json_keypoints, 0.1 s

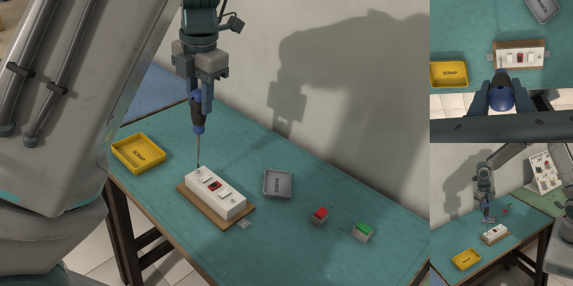R 538 13 231, 1 0 -100, -44 -90 -1, 31. Base. Camera -13 -214 589, 75 26 -61, 34 -94 2
{"arm": {"points": [536.9, 12.9, 351.2, 549.4, 35.8, 231.4, 527.0, -9.8, 231.1]}, "base": [0.0, 0.0, 0.000]}

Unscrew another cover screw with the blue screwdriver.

{"arm": {"points": [532.1, 7.0, 358.3, 550.3, 18.5, 238.4, 516.2, -5.7, 238.2]}}
